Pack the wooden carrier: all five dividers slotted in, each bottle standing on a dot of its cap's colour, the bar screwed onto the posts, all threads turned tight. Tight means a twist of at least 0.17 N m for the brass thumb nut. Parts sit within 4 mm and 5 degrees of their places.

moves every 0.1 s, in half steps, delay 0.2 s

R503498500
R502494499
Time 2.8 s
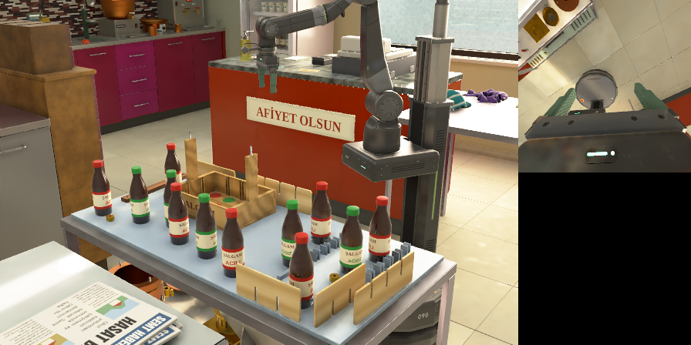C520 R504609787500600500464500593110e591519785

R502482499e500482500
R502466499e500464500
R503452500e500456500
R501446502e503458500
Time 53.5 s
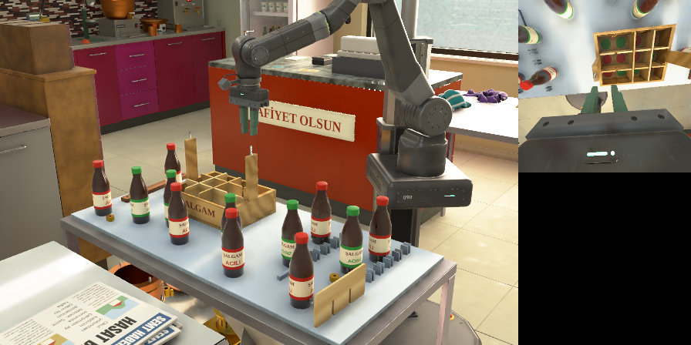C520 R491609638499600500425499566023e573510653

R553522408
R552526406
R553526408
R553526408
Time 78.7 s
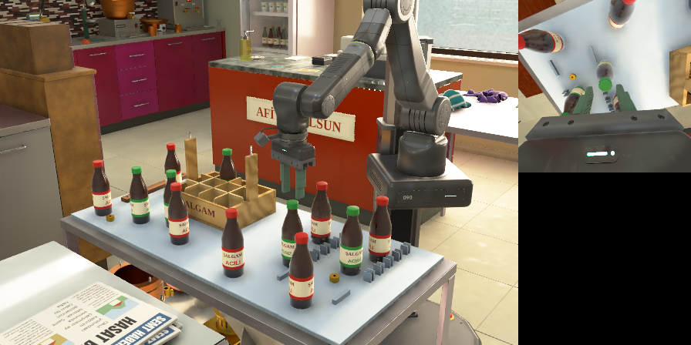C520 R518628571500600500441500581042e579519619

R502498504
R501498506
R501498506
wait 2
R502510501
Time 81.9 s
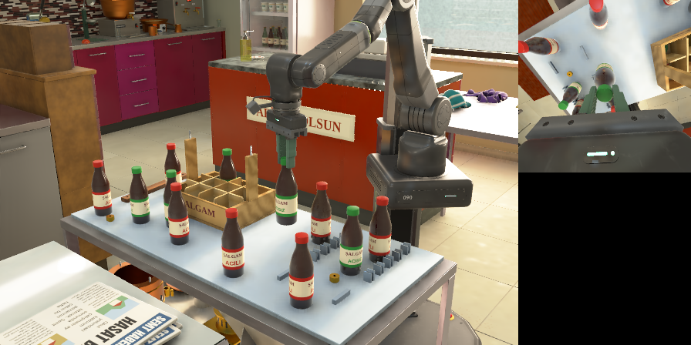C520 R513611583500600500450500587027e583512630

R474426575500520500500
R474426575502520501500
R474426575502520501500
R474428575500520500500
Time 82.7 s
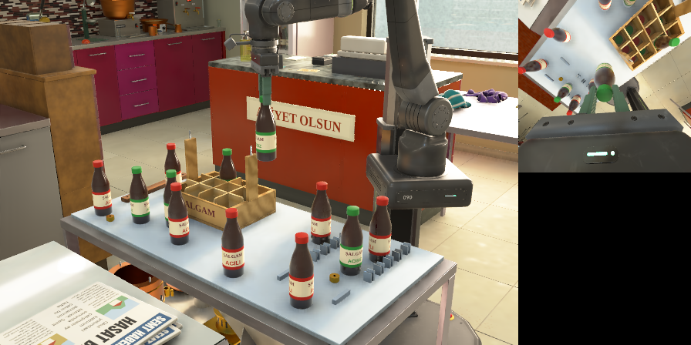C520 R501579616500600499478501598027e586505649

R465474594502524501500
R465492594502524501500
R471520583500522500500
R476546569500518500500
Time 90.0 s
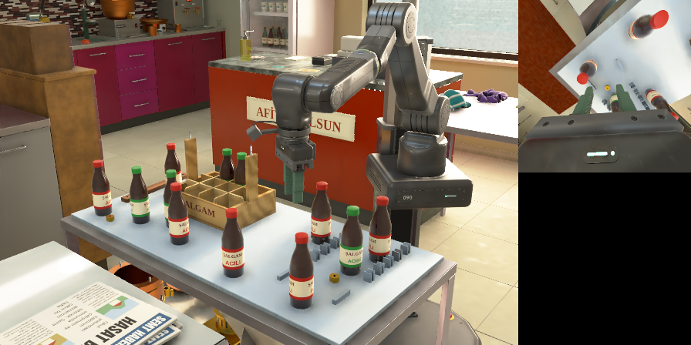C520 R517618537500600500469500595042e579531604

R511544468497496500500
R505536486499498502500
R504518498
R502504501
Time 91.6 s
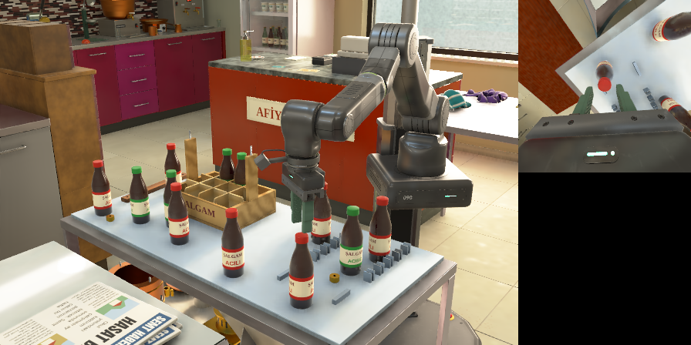C520 R520629526500600500464500593042e578542594

R502532501498500499500
R502530504
R500522503
R502512501
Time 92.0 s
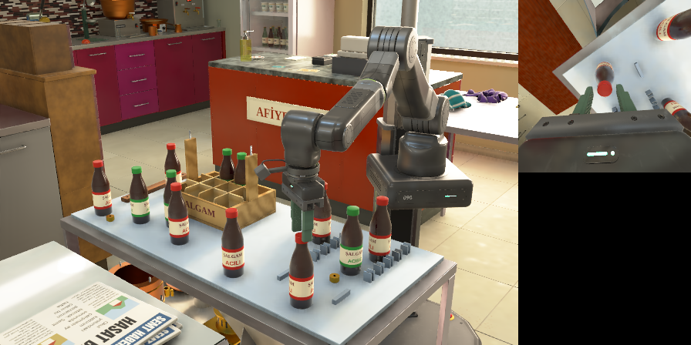C520 R521635526500600500464500593042e578544592

hold
hold
hold
R502498504500500500460
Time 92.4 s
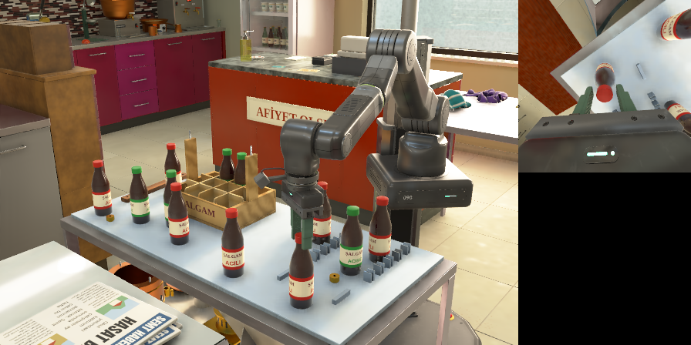C520 R520638526500600500464500593042e577546592

R502498504500500500460
R502498501500500500460
R502496501500500500463
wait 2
R502488501
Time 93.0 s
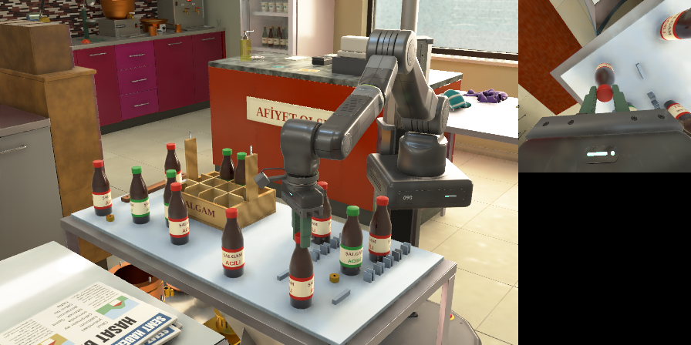C520 R520638526501600500464500593028e577546592

R502470501
R500444507
R498418513
R489412532
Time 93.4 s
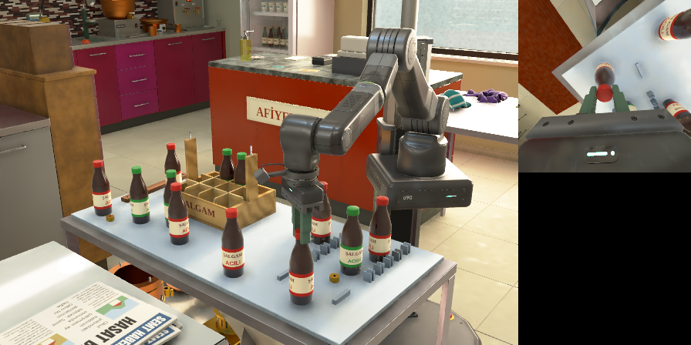C520 R520634526501600500464500593028e577545592

R480422555
R470436575
R464448585
R462456591
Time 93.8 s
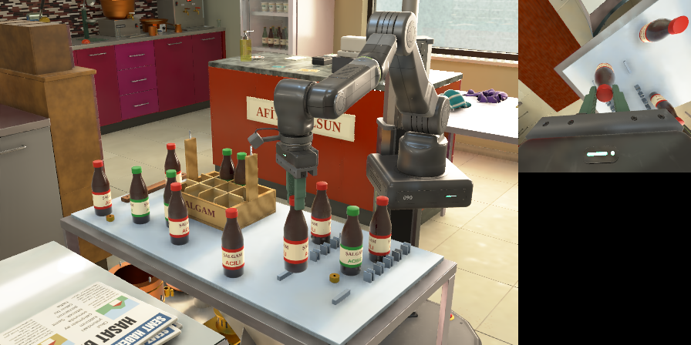C520 R517617535501600500464500593028e578536599

R461458593
R461456593502502501500
R463456594
R463458594
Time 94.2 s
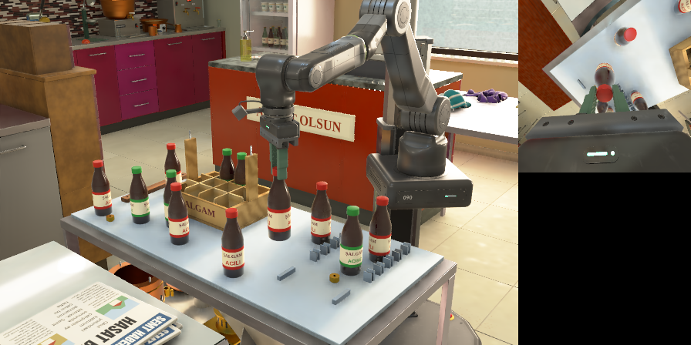C520 R508608555501600500465500594028e576526612

R461458593
R462456591
R462456591500502500500
R461456593
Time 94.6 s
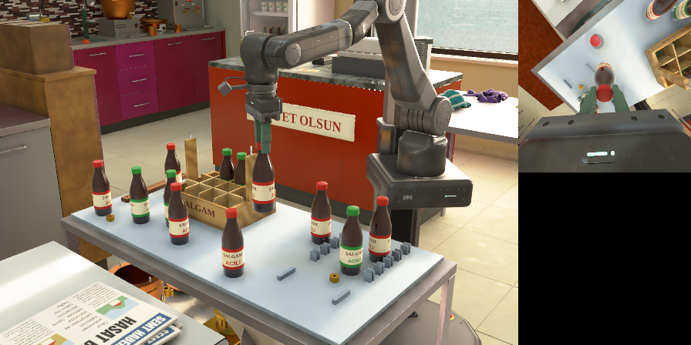C520 R499599575500600500465500594028e575520623

R461458593
R463458594
R461458593
R462456591
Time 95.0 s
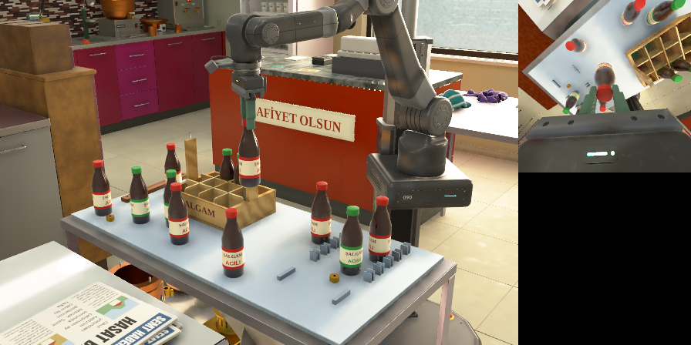C520 R490591595500600500466500594028e573516633

R462456591
R461464593500502500500
R460474595
R460496595
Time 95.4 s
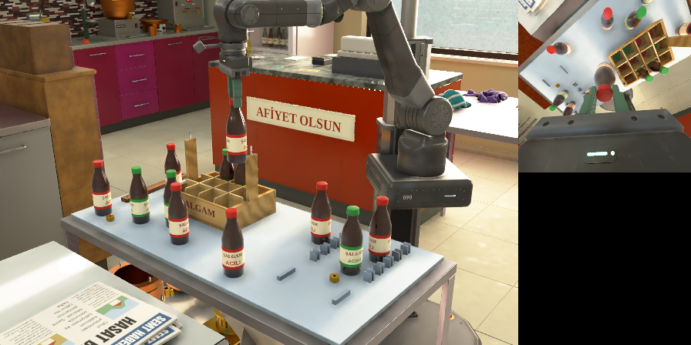C520 R481582615500600500466500594028e570514642

R462522591
R464542585
R468554581502502501500
R469562579
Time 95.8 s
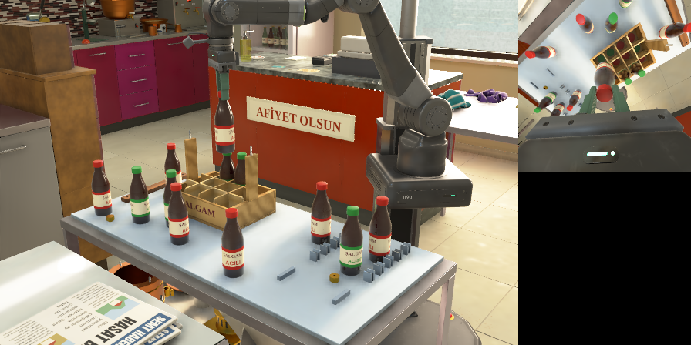C520 R472583636501600500467500594028e564516649

R467562578
R469566572
R476572559
R485566541
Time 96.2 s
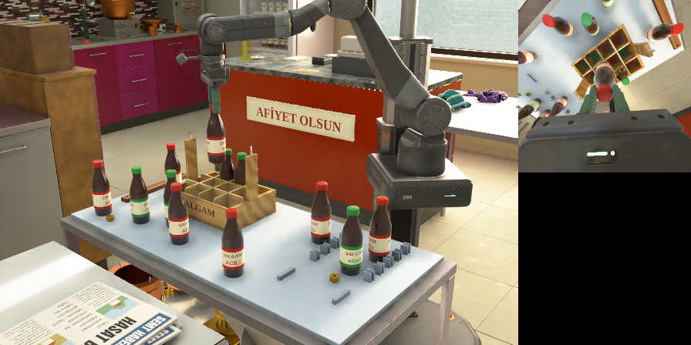C520 R464597653500600500468500595028e557520655

R493552522
R498530509
R500512503
hold
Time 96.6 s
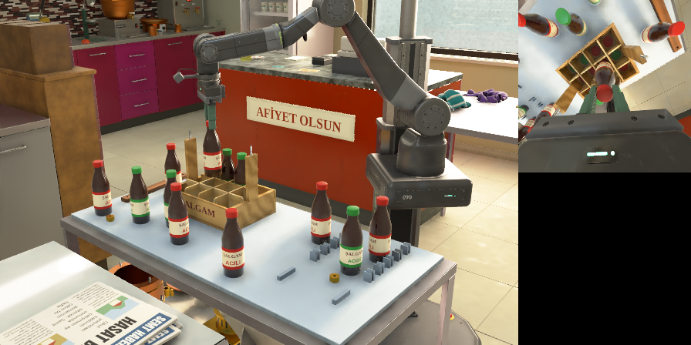C520 R461611661500600500468500595028e550525659

R503496500
hold
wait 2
R504496495
hold
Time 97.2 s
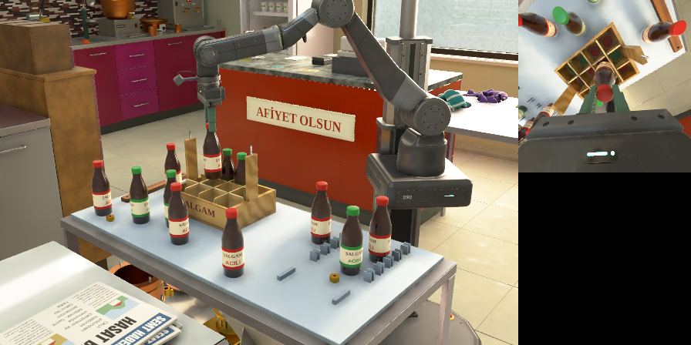C520 R461612661500600500468500595028e549525659

hold
hold
R503510500
R503520500
R503524500
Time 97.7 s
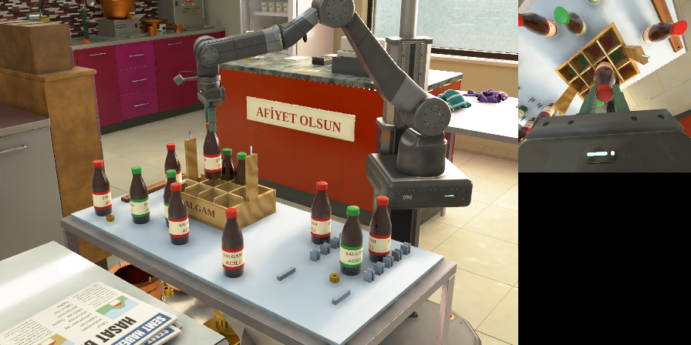C520 R461612661500600500468500595028e550525659

R503526500
R503532500
R501540498
R501550498
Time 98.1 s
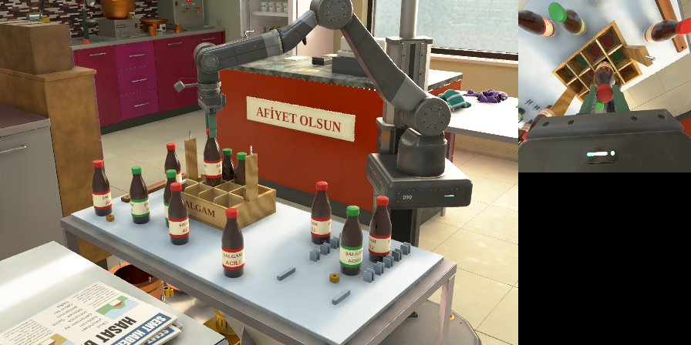C520 R461617661500600500468500595028e548527658

R503554500
R503550500
R503544500
R503530500
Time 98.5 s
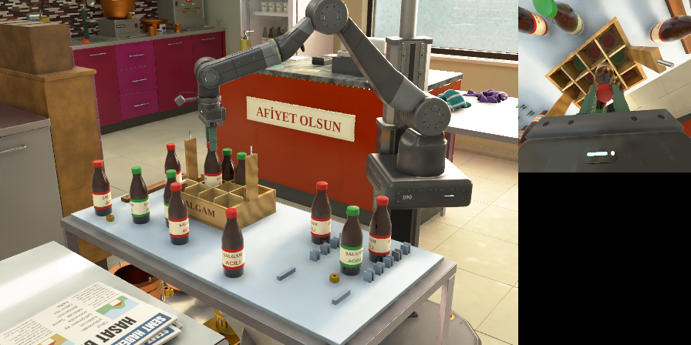C520 R461628661500600500468500595028e545530658

R503520500500500500515
R503510500
hold
hold
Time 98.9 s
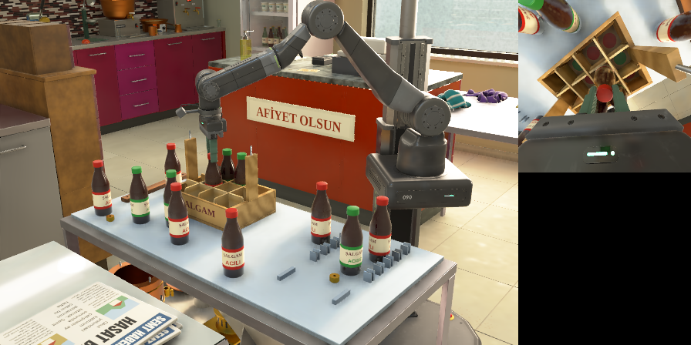C520 R461636661500600500468500595028e542533657

hold
hold
hold
hold
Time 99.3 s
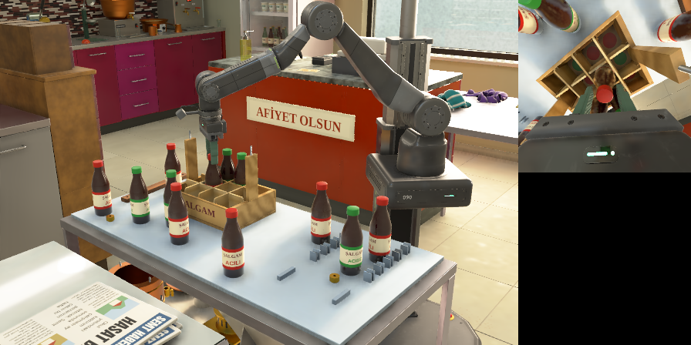C520 R461637661500600500468500595043e542533657

R503480500
R501460498
R502438497
R503424492
R508426476
R512442457
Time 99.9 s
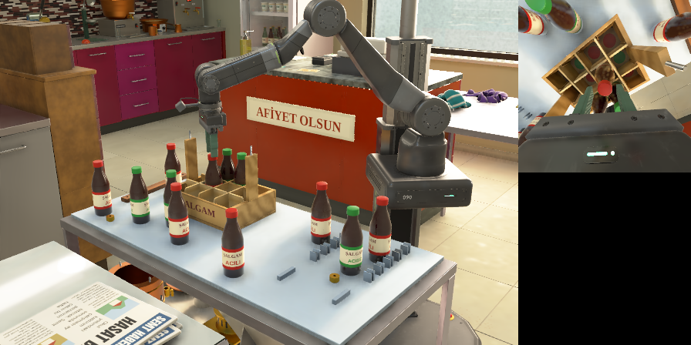C520 R461629660500600500468500595043e545530658

R516466432
R519486414500498500500
R521496401
R522500399
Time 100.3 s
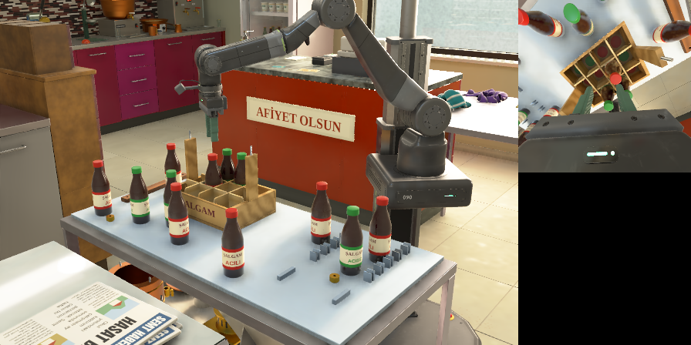C520 R463617652500600500468500595043e550526654

R522502399
R522502399
R522500399
R522500399499498502500
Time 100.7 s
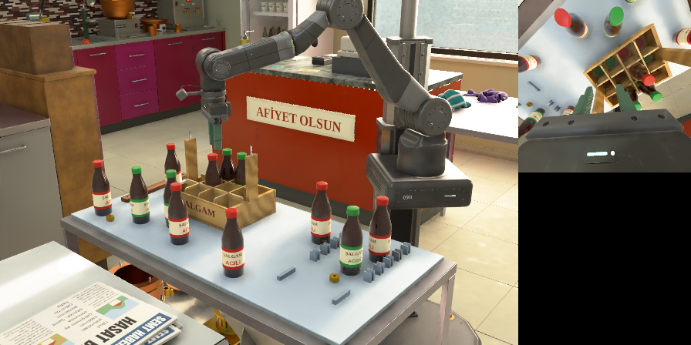C520 R467617630500600501467499594043e553526644

R522500399
R524502401
R522502399498498499500
R522502399
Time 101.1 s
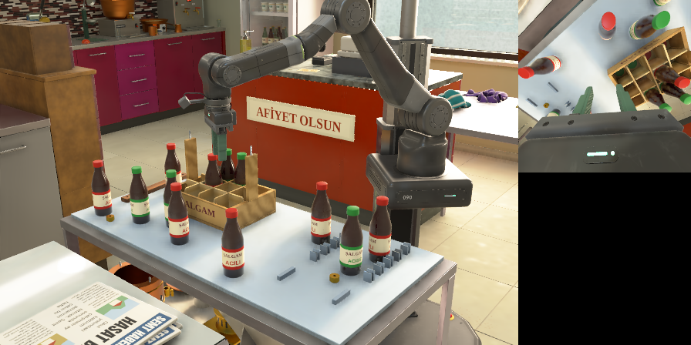C520 R472617607500600501466499594043e556528634

R521502401
R523500402
R523504402
R522508407500498500500
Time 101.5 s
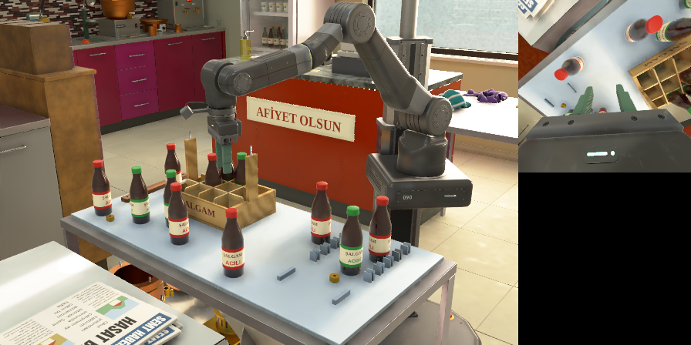C520 R476618585500600500465500594043e557533623

R517524423
R513540445
R507542470
R504534488
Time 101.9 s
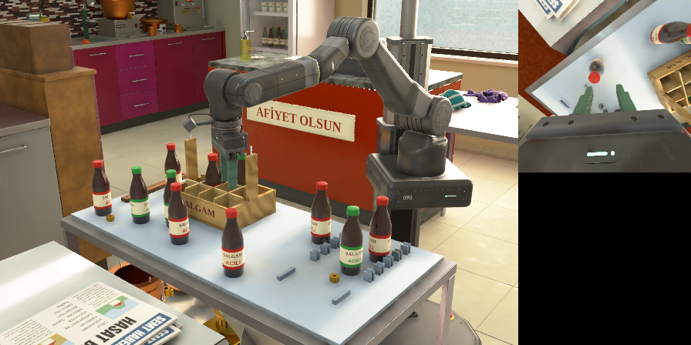C520 R480621565500600501464499593043e557541612

R504520498
hold
hold
hold
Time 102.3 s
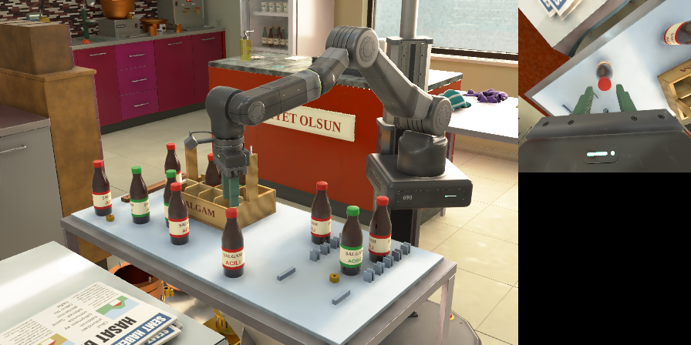C520 R481628560500600501464500593043e557545608

hold
hold
R501496506
hold
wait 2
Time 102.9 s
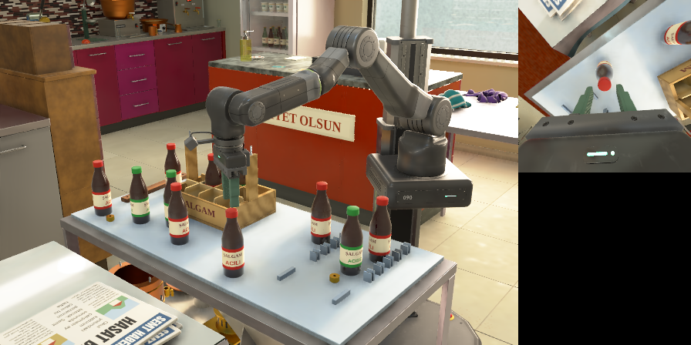C520 R481628560500600500464500593043e557545609

R502510501499500502500
R502522501
R502530501
R502532501
R503530502
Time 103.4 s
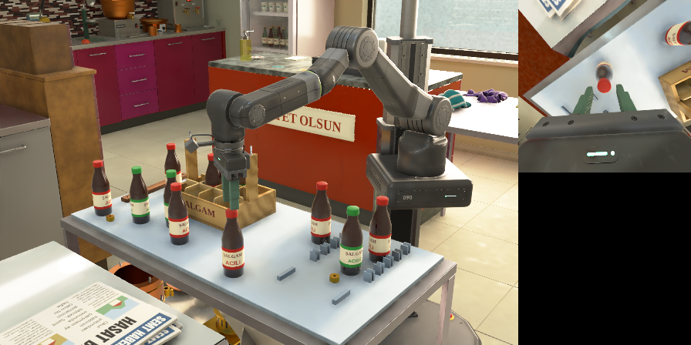C520 R481631560500600500464500593043e556546608

R502522504
R502512504
hold
R502498501
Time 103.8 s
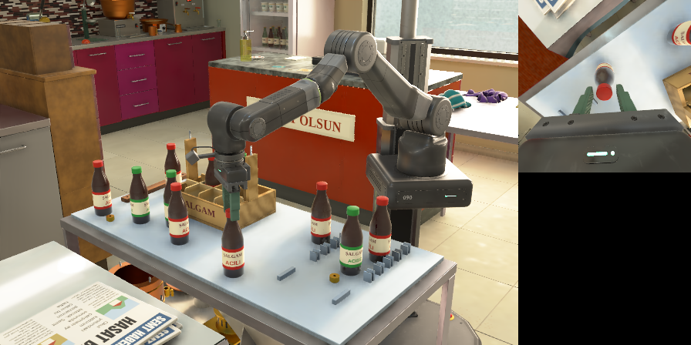C520 R481638560500600500464500593043e555548607

hold
R502498501500500500460
R502498501500500500460
R503498502500500500460
hold
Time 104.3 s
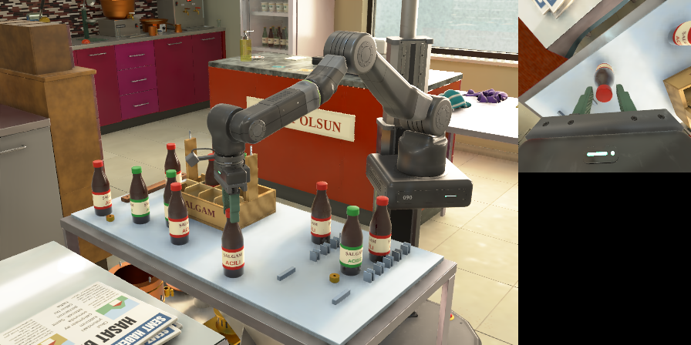C520 R481638560500600500464500593043e555548607

R502496501500500500472
hold
R500494503
R502478504
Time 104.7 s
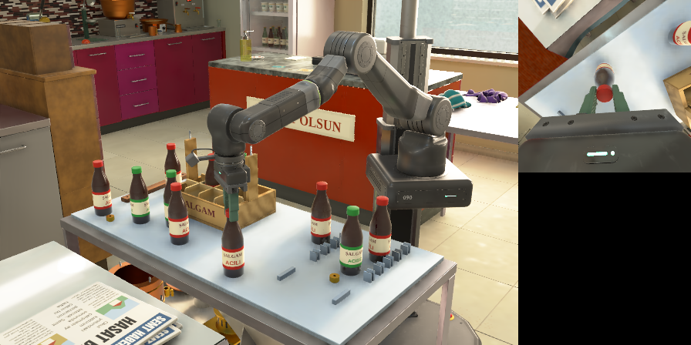C520 R481638560500600500464500593027e555548607

R502456504
R502432511
R501416523
R499422549
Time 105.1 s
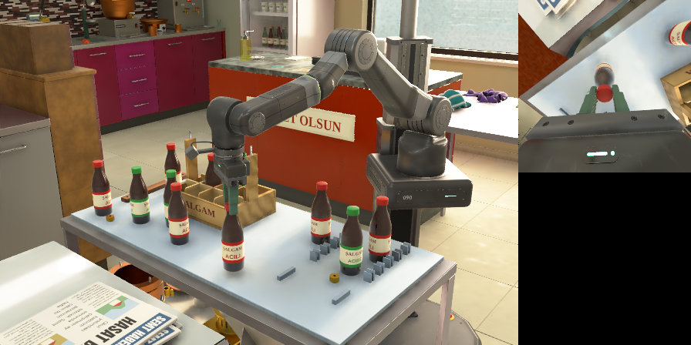C520 R481632561500600500464500593027e556547608

R495440574
R493458594500502500500
R492470606
R492474611500502500500
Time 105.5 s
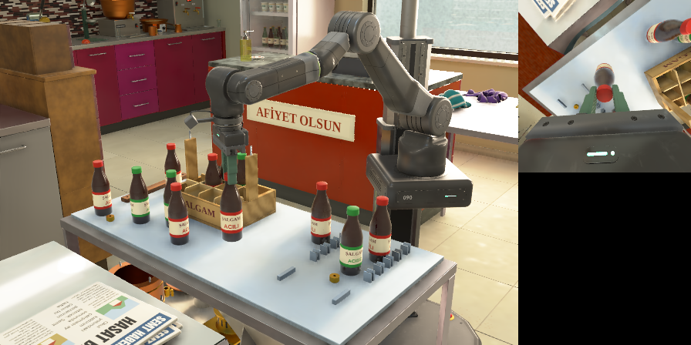C520 R480618573500600500464500593027e558537615

R494474610
R494474610
R492476608
R492476608500502500500
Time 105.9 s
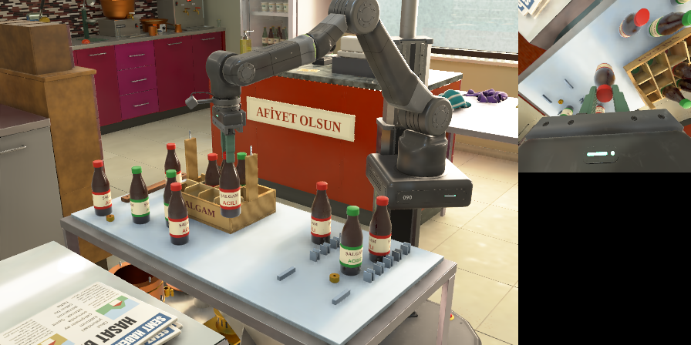C520 R478613597500600500466500594027e560527629

R492474608
R492474608
R492476608500502500500
R493478607
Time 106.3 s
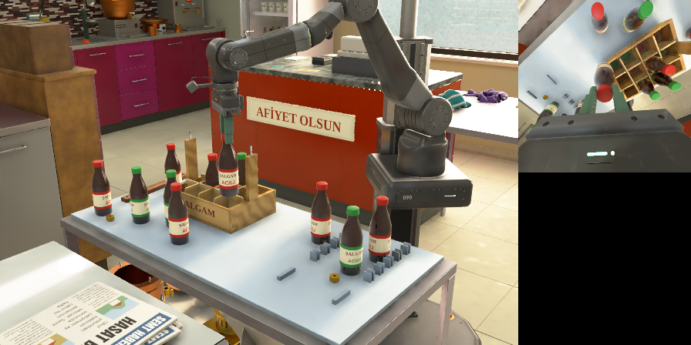C520 R475608620500600499466500594027e561520641

R494482602
R495502584
R496522562502502501500
R498536536
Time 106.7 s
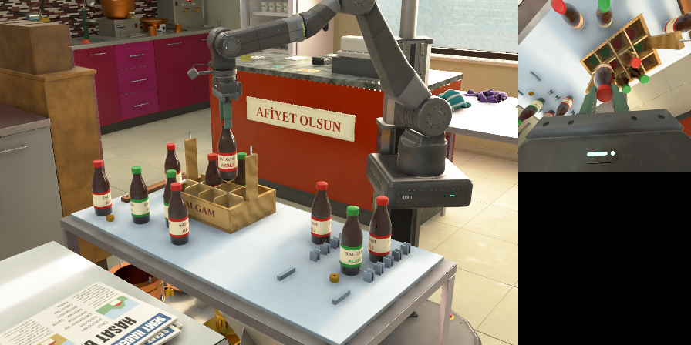C520 R473604643500600499467501594027e562517652

R500536517
R502522507
R502506501
hold
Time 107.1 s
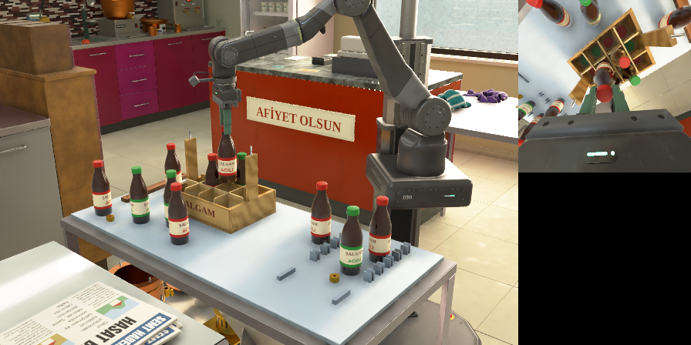C520 R473612651500600500468500595027e559518655

hold
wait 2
R504498495
hold
hold
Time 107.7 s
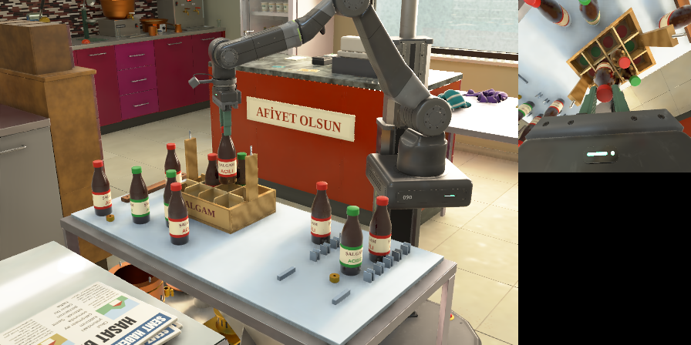C520 R473612651500600500468500595027e559518655

hold
R502508501
R502520501
R502526501501500498500
R502526501
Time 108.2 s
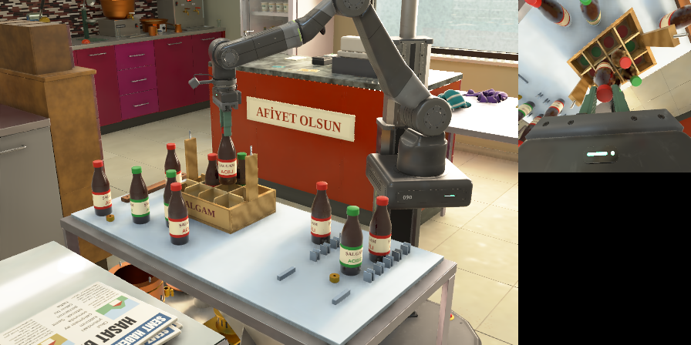C520 R473613650500600500468500595027e559518655

R503532500
R503540500
R501550498
R501554498
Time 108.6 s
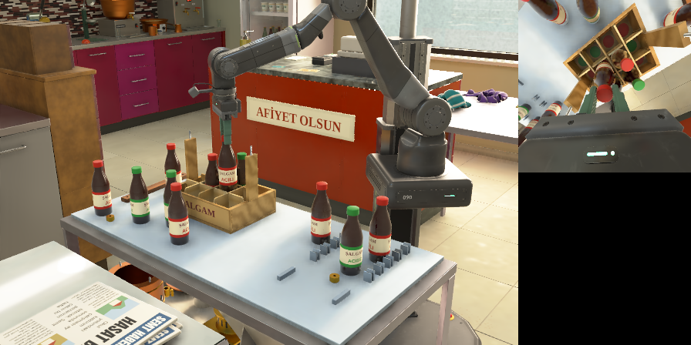C520 R473620650500600500468500595027e556520654

R503550500
R503540500
R503528500
R502520501500500500516
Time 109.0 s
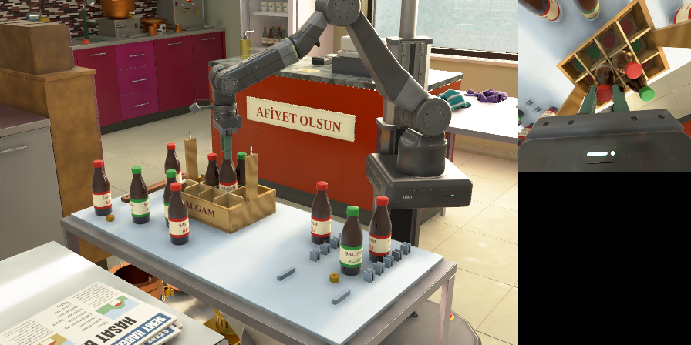C520 R473632650500600500468500595027e552524653

R502510501
hold
hold
hold
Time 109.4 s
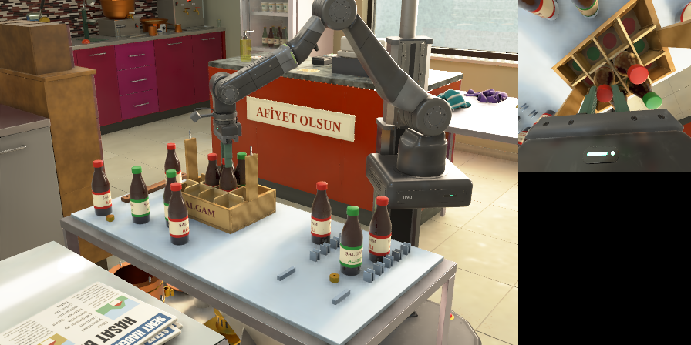C520 R473636650500600500468500595027e550526652

hold
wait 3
R501480498
R501460498
R507434498
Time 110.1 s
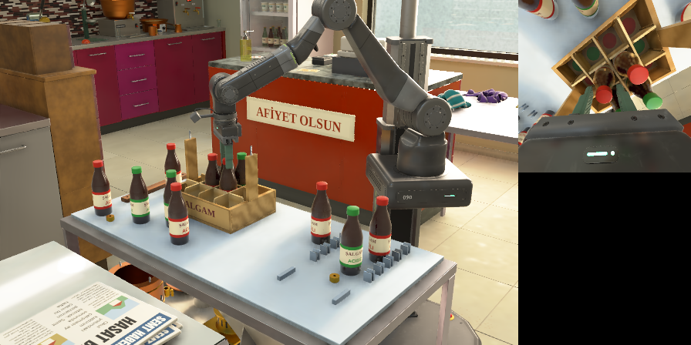C520 R473637650500600500468500595043e550526652

R511418496500498500500
R523412485500494500500
R540420473500490500500
R558438458500486500500
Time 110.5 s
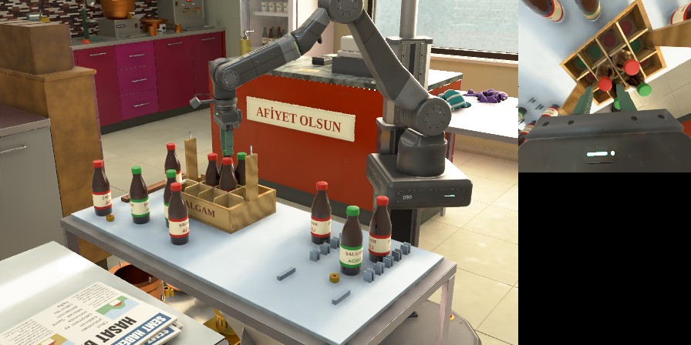C520 R473624650500600500467500595043e555521653

R574460447500482500500
R583482442500480500500
R584498440500480500500
R585508439500480500500
